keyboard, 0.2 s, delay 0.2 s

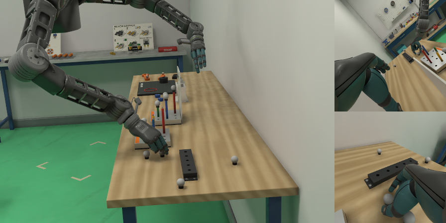R -55 558 1502, 37 88 30, 62 1 -78, 22, tips 15 21 124, 15 72 126, 6 44 74, -10 40 66. L 119 342 1937, 8 93 -35, 3 34 94, 96, tips 15 12 123, 21 -106 124, 4 -106 125, -13 -107 122. Camera 585, -2 27 96, 100 6 0

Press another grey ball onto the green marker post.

R> x8 thumb 0 2 0 index 0 -3 0
